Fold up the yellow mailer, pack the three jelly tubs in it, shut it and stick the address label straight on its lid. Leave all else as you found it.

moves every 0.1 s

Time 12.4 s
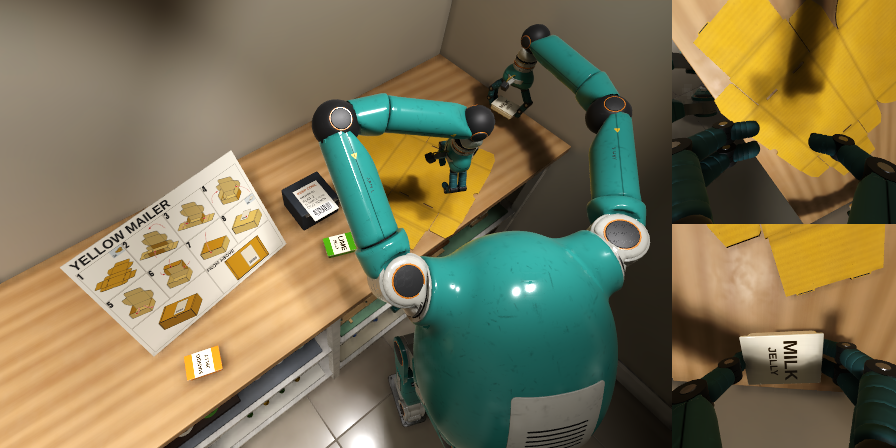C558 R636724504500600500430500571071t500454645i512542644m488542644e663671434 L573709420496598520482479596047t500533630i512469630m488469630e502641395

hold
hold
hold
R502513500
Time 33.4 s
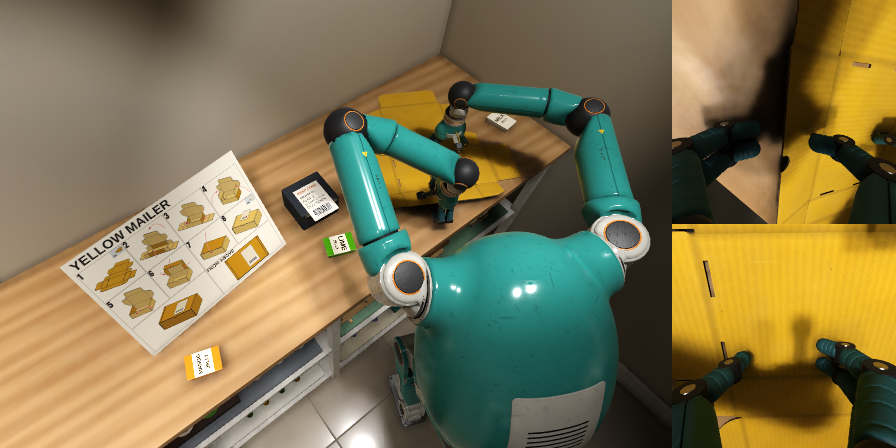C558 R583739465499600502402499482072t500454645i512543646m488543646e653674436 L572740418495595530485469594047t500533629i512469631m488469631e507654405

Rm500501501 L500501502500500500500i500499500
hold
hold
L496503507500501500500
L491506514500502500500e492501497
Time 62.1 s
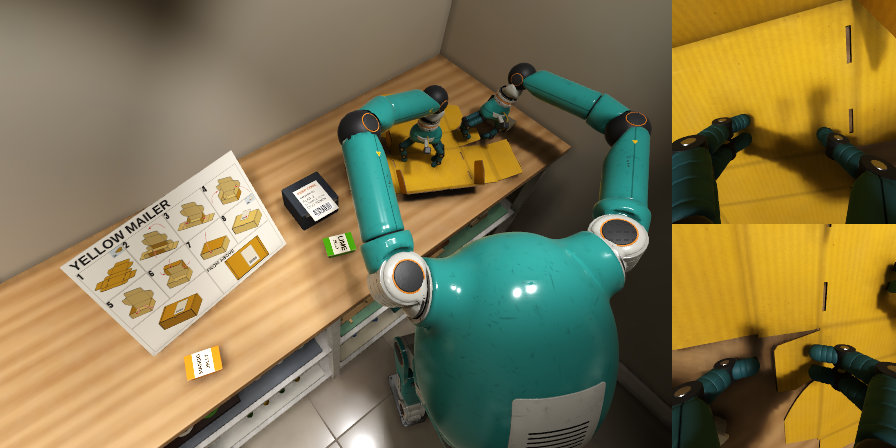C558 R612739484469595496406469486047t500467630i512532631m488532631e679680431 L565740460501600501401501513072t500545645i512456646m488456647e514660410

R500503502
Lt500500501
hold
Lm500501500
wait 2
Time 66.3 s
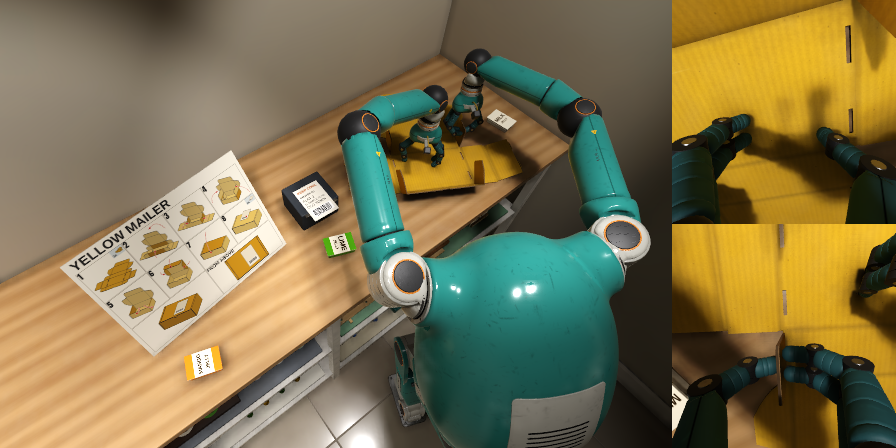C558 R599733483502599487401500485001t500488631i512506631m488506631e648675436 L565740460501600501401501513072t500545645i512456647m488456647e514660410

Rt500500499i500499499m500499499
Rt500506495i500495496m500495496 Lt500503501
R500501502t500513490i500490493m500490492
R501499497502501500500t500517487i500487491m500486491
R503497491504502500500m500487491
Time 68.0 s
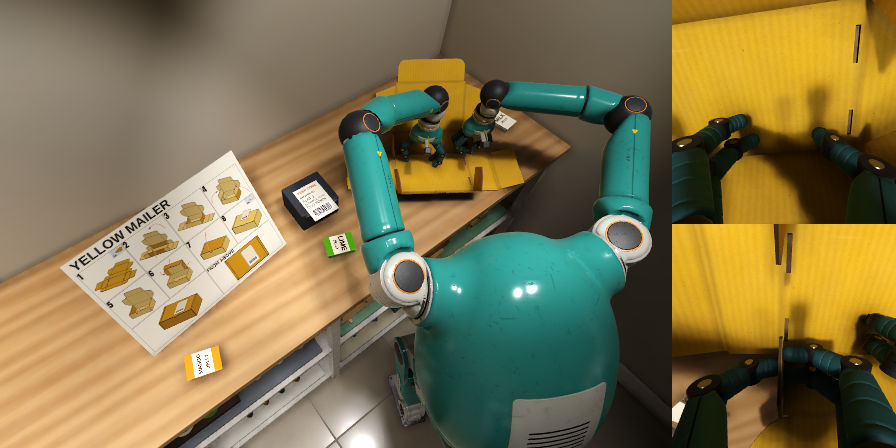C558 R602734467498599512401500489000t500490627i512506631m488505629e671669431 L566740460500600501401500513063t500539644i512453646m488465646e515660410

R500514499 L498477500t500508501i500500501m500488501
L498456501t500503496i500504494m500498494
L491452499500500499500t500494491i500512484m500510484
R500515498 L481462495500500497500t500489485
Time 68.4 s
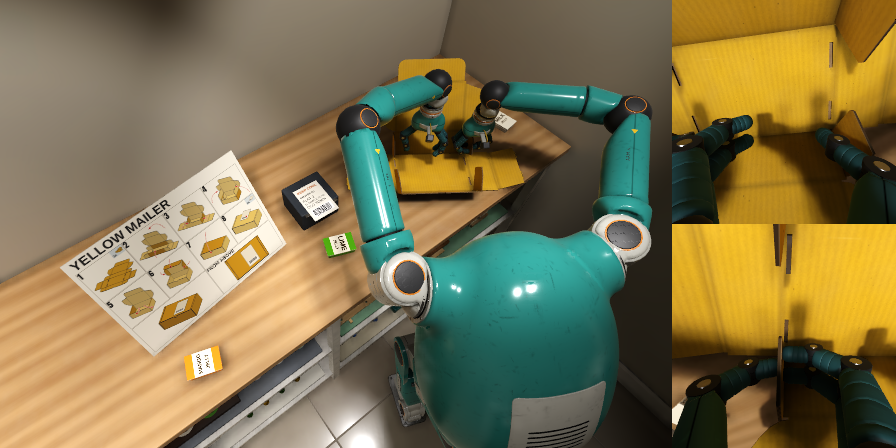C558 R602734466498599512401499489000t500490627i512505631m488505629e672669431 L565728460500600500401500513067t500543644i512459644m488459644e512654407

R500515498 L466476490501500495500t500488492i500502500m500502500
L455488485501501493500t500486495i500507501m500506501
R500515498 L448494484500501492500t500503501i500501497m500501497
R500516498 L446497483500500492500t500506499
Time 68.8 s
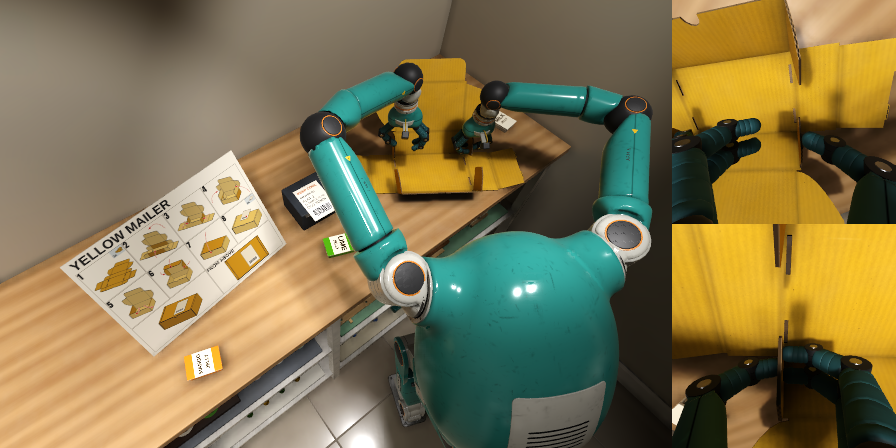C558 R602734466498599512401499489000t500490627i512505631m488505629e672669431 L546718453510599502401510514040t500527633i512470635m488470635e492651396

L447499483501500492500t500505497i500496499m500496499
R501516498 L448502482501501492500t500493496i500504499m500504499
L453511480500501492500t500499498i500500499m500500499e462511462
Re498502501 L459521479500500492500t500498500i500503498m500503498
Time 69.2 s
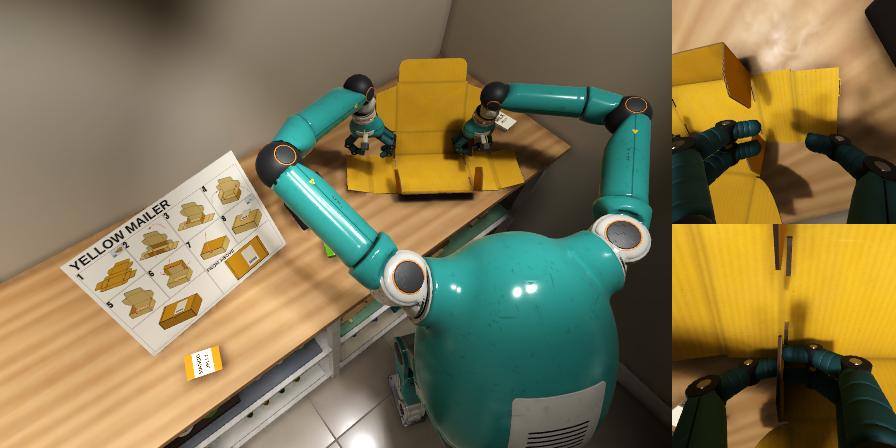C558 R602735466498599512401499489000t500490627i512505631m488505629e672669431 L525719444522597504404522515041t500529630i512471632m488471632e472655379

L467531480501500493500t500504500i500498499m500498499
R500514500 L475538483500500495500
L486541490500500497500
L495539497
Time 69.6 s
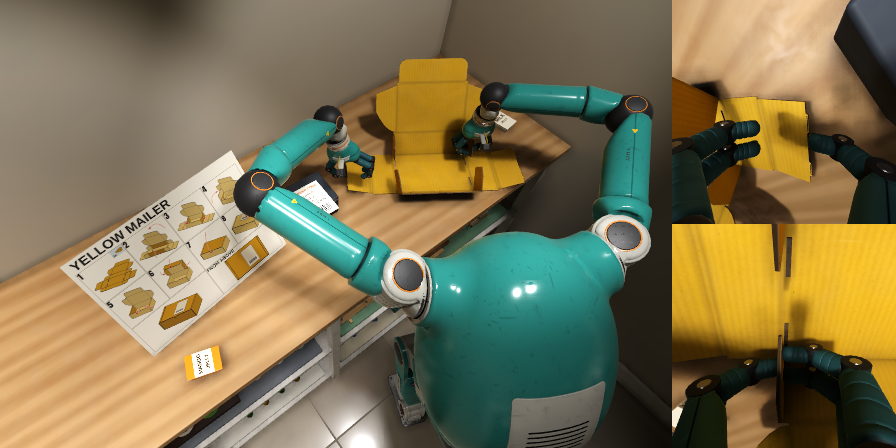C558 R602735466498599512401499488000t500490627i512505630m488505629e672668431 L514734437530595505406529515046t500532630i512469631m488469631e463662369

L499525501
L500509502
L500501502
hold
R500514499
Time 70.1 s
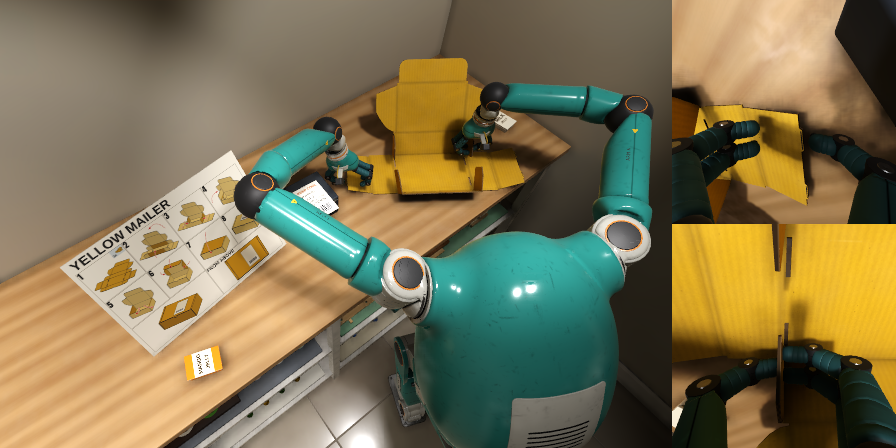C558 R602735466498599512401499488000t500490627i512505630m488505629e672668431 L514740436530595505406529515047t500533630i512469631m488469631e463664370

R501517496
R501519492
R501521490
R501520491
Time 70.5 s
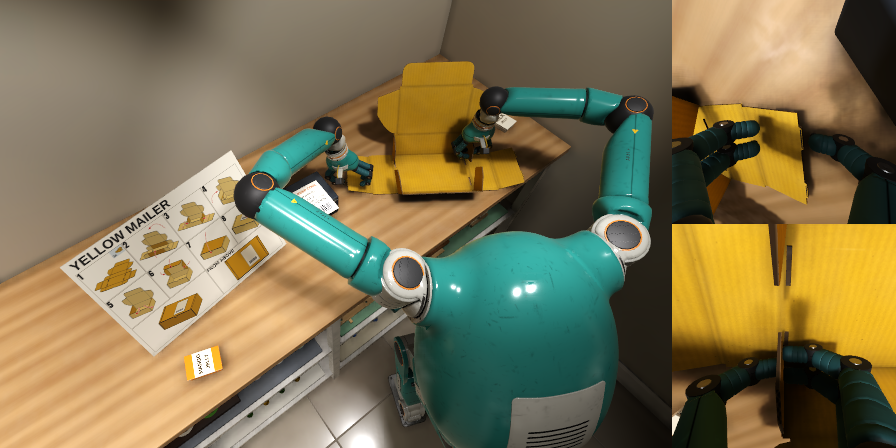C558 R602738463498599512401500488000t500490627i512505631m488505629e672669431 L514740437530595505406529515047t500533630i512469631m488469631e463664370

R501519492
R501517494
R500514497
R500510501499499500500
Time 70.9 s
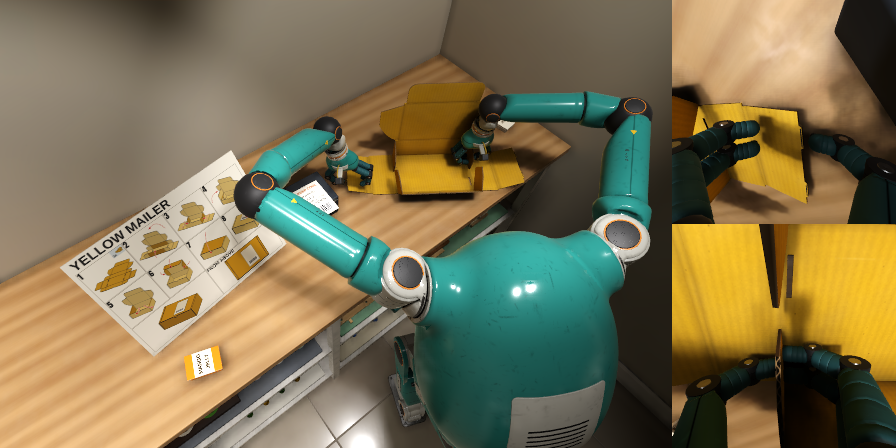C558 R602741461498599512401500488000t500490627i512505631m488505629e673670431 L514740437530595505406529515047t500533630i512469631m488469631e463664370

R500510505499497500500
R499510509498495499500
R499510513498494499500
R499510513499494499500
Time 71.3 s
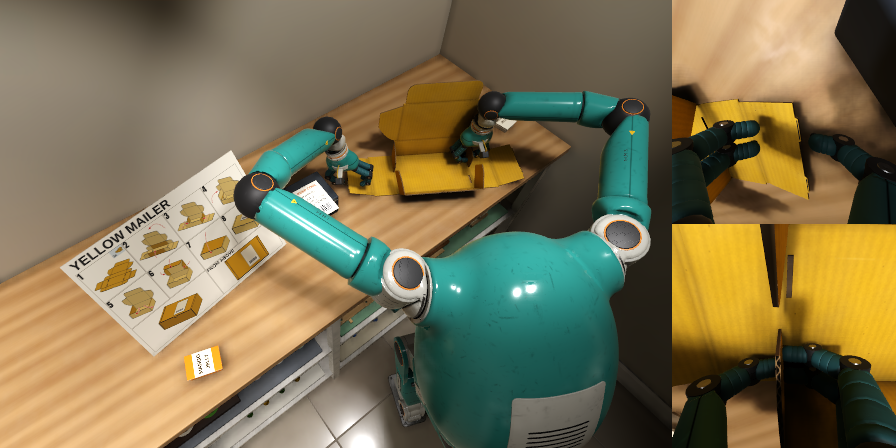C558 R601741464498599511402500482000t500490627i512505631m488505629e672671432 L514740437530595505406529515047t500533630i512469631m488469631e463664370

R500510508
hold
hold
hold
L504506500500501500500
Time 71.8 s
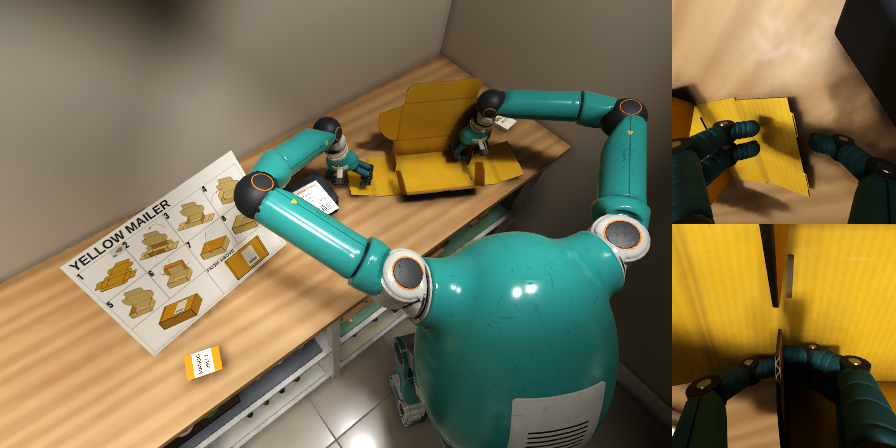C558 R601741466498599512402500479000t500490627i512505631m488505629e671671432 L514740436530595505406529515047t500533630i512469631m488469631e463664370

R501511501 L508509499
L510507499499501500500
R501512500 L512502501
L512495503
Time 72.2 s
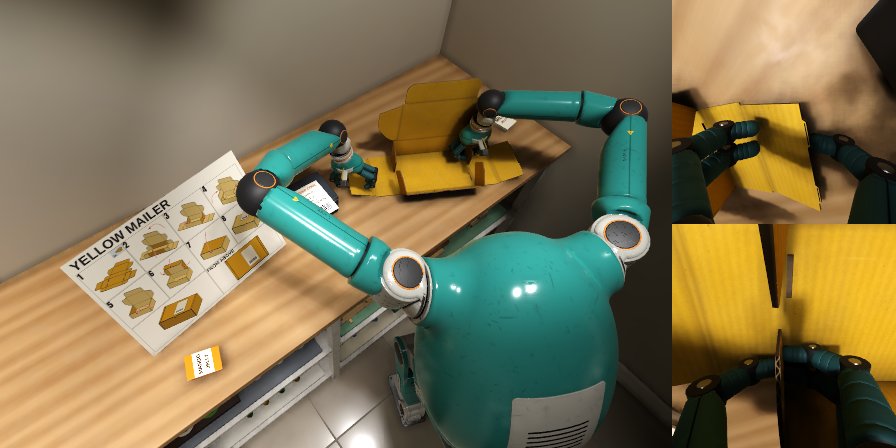C558 R601741466497599512402500479000t500490627i512505631m488505629e671671432 L518742436530595504406529516047t500533630i512469631m488469631e464665372

L512489503499500499500t500502503i500497503m500497503
L516483504494502493500t500502502
L521479504489505487500t500503503i500496505m500496505
L521479504491506486500t500505505i500497504m500497504
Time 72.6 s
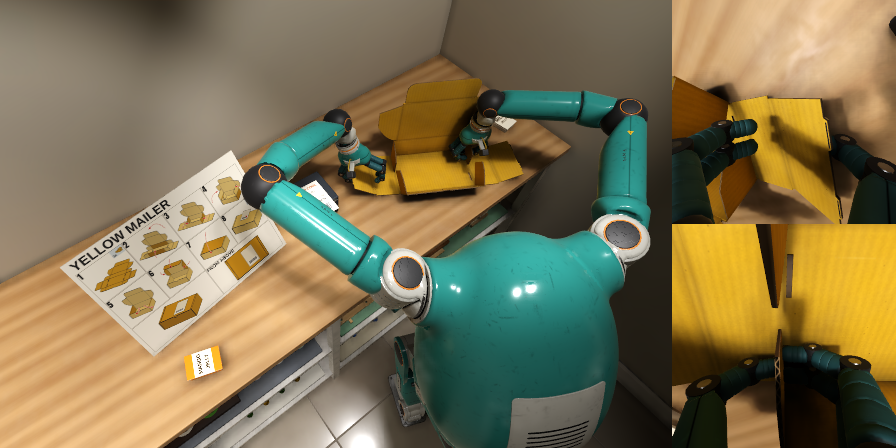C558 R601741466497599512402500479000t500490627i512505631m488505629e671671432 L525735437539592495410540516053t500536632i512465634m488465634e466664376

L517481502495506489500t500503504i500497504m500497504
L513483501498506494500t500503504i500496505m500496505e506495506
L512485501499507498500t500499500i500498503m500498503
L511487501500508500500t500499504i500495507m500496507
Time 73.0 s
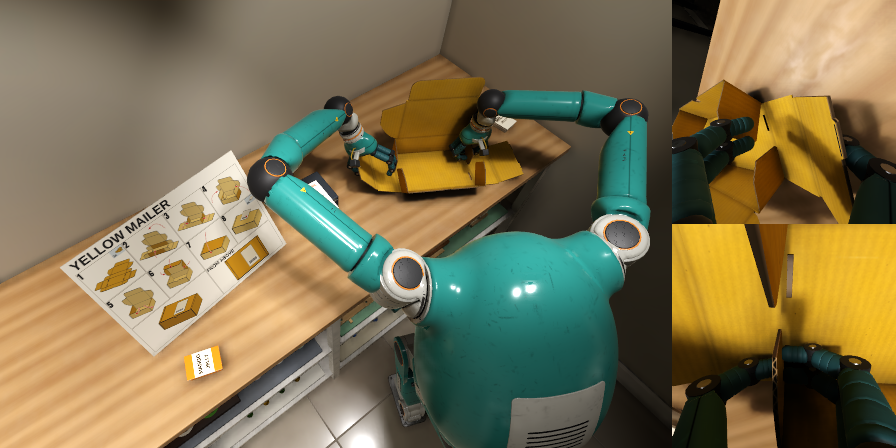C558 R601741466497599512402500480000t500490627i512505631m488505629e672672432 L531727437548587487416550523064t500542638i512461640m488461640e469663380

L510489499501509501500t500495500i500498503m500498503
L509491498501511502500t500497505i500495506m500495506
L509493498501511503500t500494502i500499503m500498503
L509493498501512503500t500500505i500495503m500494503
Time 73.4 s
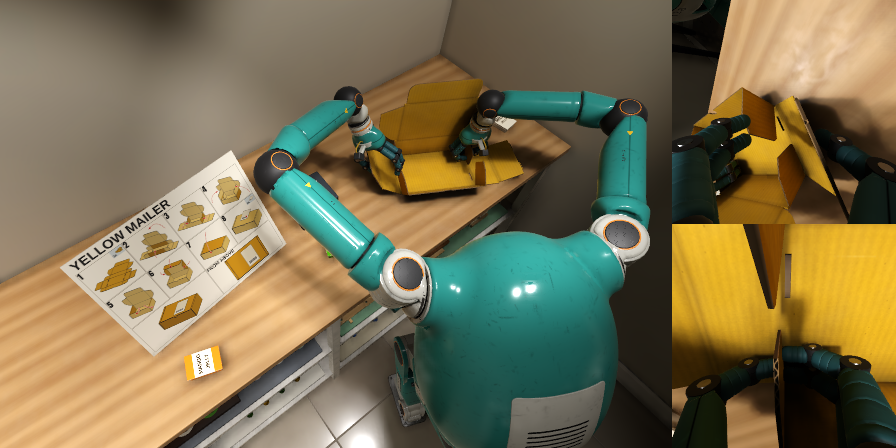C558 R601742466497599511402500479000t500490627i512505630m488505629e671672432 L535723436543588481419547535068t500540642i512455646m488455646e472661383

L508493497502512503500t500499503i500499501m500499501
L508494496502512504500t500507503i500494500m500494500
L508495496502512504500t500505502i500498500m500498500
Ri500487491 L508495495502512504500t500511502i500493500m500493500
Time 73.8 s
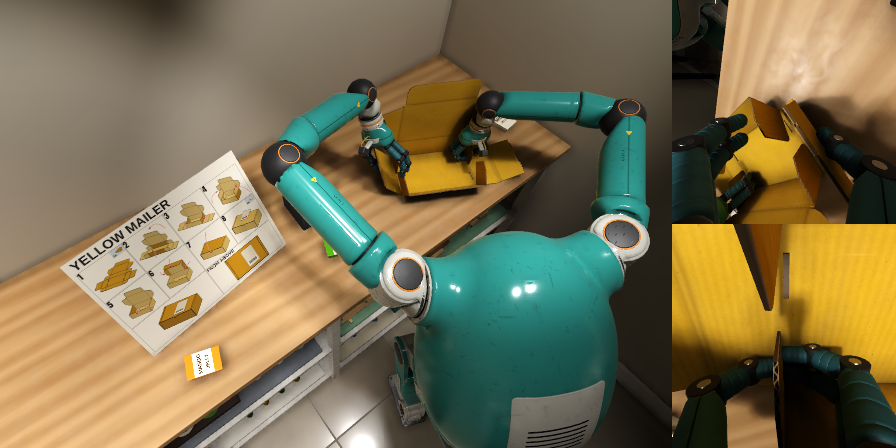C558 R601742466498599511402500479000t500490628i512504630m488505629e671672432 L538720434535591477425542551077t500546645i512452647m488451647e476659386

L508496495503512504500t500506501i500498500m500499500
L508498494505512505500t500511500i500493500m500493500
L507499494506513506500t500506500i500497500m500497500
L506500494506513506500t500511499i500492500m500492500
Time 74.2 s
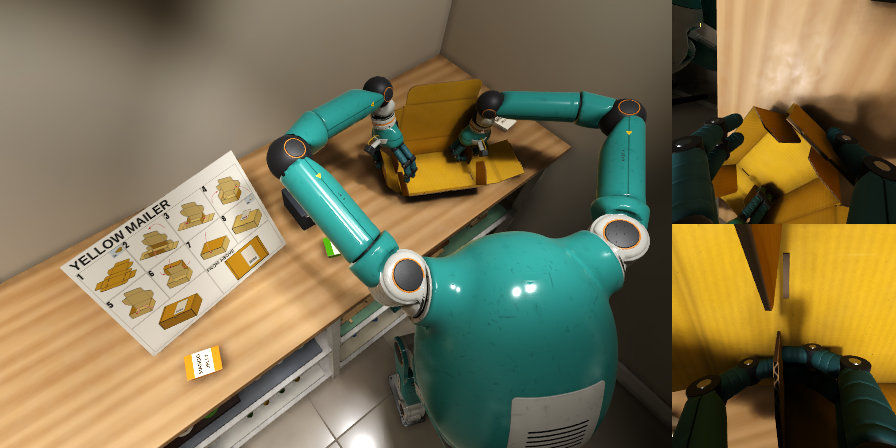C558 R601742466498599511402500479000t500490628i512504630m488505630e671672432 L541718431523595478432532566095t500558646i512446647m488446647e479657388

L506501494507512507500t500504500i500497500m500498500
L505502493509512507500t500509499i500493500m500493500
L505503492510513508500t500503500i500497500m500497500
L504505492513514509500t500507499i500493500m500493500e504488496
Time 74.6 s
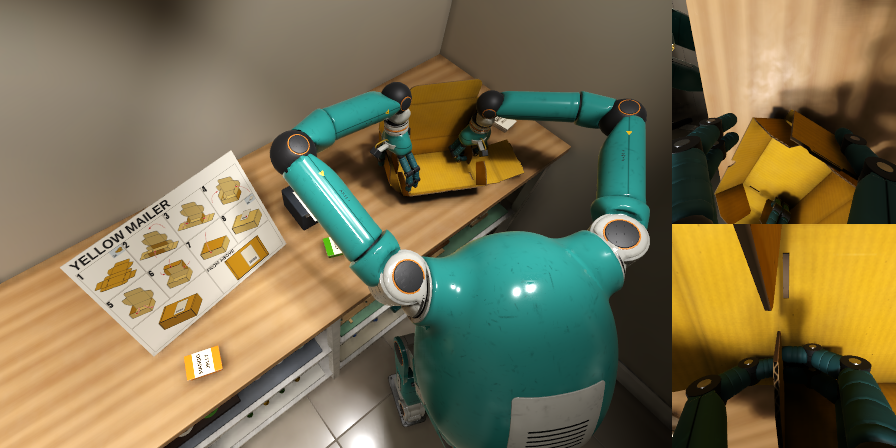C558 R601742466498599511402500479000t500490628i512504630m488505629e671672432 L543719428509599487444516581110t500567645i512440647m488440647e481653388

L505507492517514510500t500503499i500496499m500496499
Ri500487492m500486491 L504511493522512512500t500504499i500495500m500495500
L504514495525510513500
L504514498524508511500t500501500i500498500
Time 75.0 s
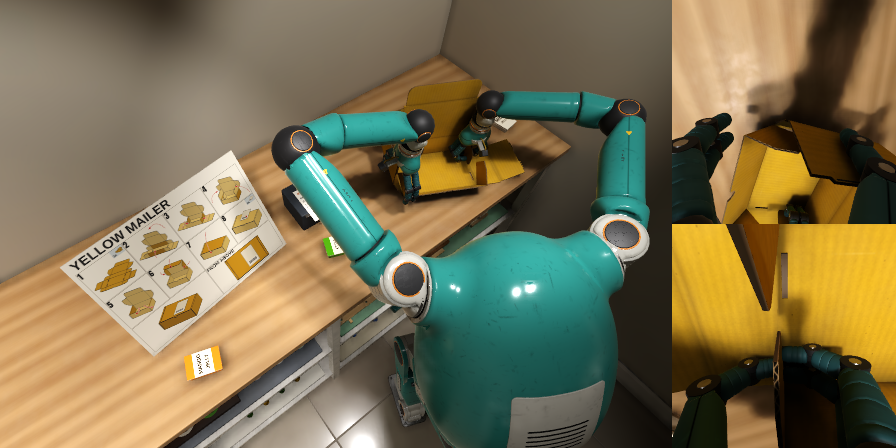C558 R601742466498599511402500479000t500490628i512504630m488505629e671672432 L544723426492598518460480589120t500572644i512434647m488435647e483648387

L505511500520504508500t500499501m500499500
L510506503511494505500t500498501
L516501507503482502500t500497501e532492520
L519499510499474500500t500497501e539493522
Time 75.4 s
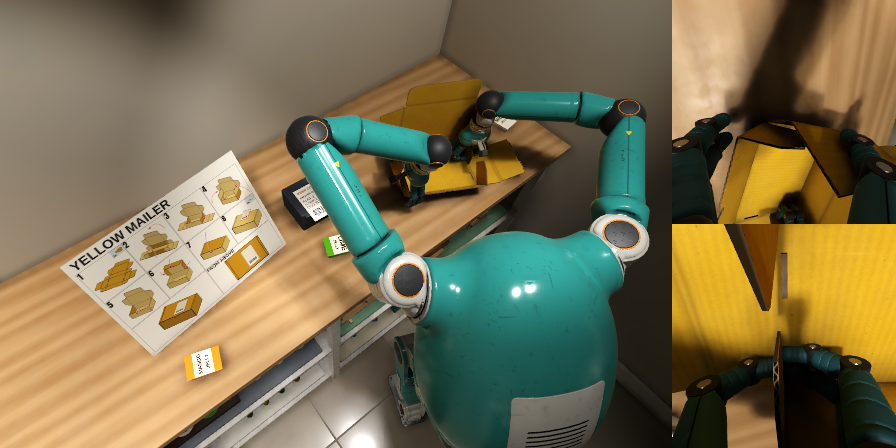C558 R601742466498599511402500479000t500490628i512504630m488505629e671672432 L548726428481592534455461580120t500571645i512434647m488434647e491646392

L519499511499472500500t500497501e537496520
L518499512498473499500t500497501e533499517
Ri500488493 L517498513497474497500
L516497513497477496500t500498500
